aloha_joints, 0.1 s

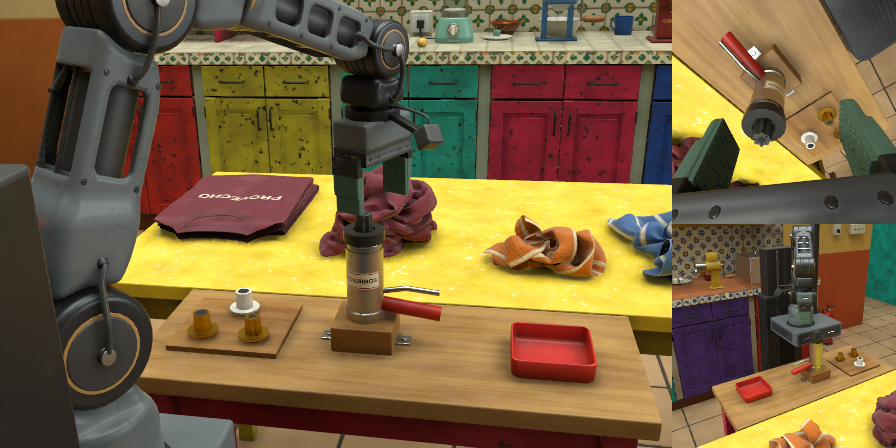R joints 32 13 98 0 69 87, 427 -230 249, 1 0 -100, -88 48 -1, 87. Torso joints 460. Base. Camera -501 -379 564, 91 20 -35, 20 -98 -3
[0.559, 0.220, 1.710, -0.001, 1.205, 1.516, 0.93, 0.460, 0.000, 0.000, 0.000]

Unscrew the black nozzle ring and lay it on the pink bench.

[0.492, 0.292, 1.616, 0.004, 1.223, 2.000, 0.93, 0.460, 0.000, 0.000, 0.000]
